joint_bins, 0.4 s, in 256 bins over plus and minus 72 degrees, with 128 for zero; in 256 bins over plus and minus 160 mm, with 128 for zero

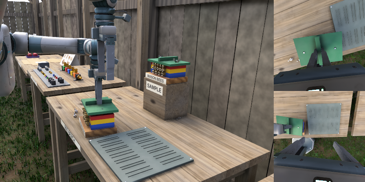R joints -20 133 26 116 127 -73 38, 482 -362 321, 0 0 -100, 0 -100 0, 128. L joints 86 3 -85 99 -93 95 -84, 505 -107 128, 0 0 -100, 0 -100 0, 17. Torso joints 703. Base. Camera 289 -1192 495, 34 90 -28, 94 -35 2

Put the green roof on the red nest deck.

128 128 128 128 128 128 128 255 127 129 127 129 126 127 129 19 128 128 128 128
